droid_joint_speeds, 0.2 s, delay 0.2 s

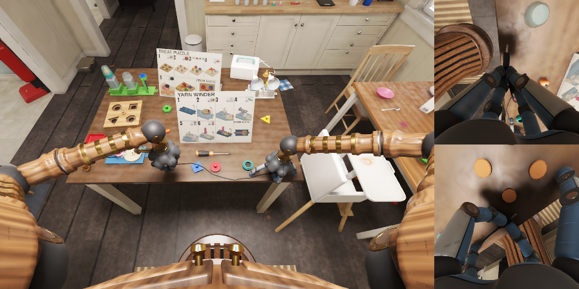R joints 56 76 -133 106 59 -55 -117, 512 -297 12, 0 0 -100, -100 -3 0, 6, tips 0 -13 163, 117 1 177, 0 12 163, -116 1 176. L joints 65 61 -113 121 -126 87 106, 495 221 129, 0 0 -100, 73 68 0, 0, tips 0 9 183, 12 -2 184, -1 -6 182, -12 2 182. Torso joints 587. Base. Head 0 57. Camera 105 1 938, 54 0 -84, 0 -100 0

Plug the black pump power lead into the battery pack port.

[0.00, 0.00, 0.00, 0.00, 0.00, 0.00, 0.00, 1.00, 0.000, 0.000, 0.000, 0.000, 0.000, 0.000, 0.000, 0.000, 0.000, 0.000, 0.000, 0.000, -0.01, 0.00, 0.00, 0.00, 0.00, 0.00, 0.00, 1.00, 0.000, 0.000, 0.000, 0.000, 0.000, 0.000, 0.000, 0.000, 0.000, 0.000, 0.000, 0.000, 0.000, 0.000, 0.000, 0.00, 0.00, 0.00]
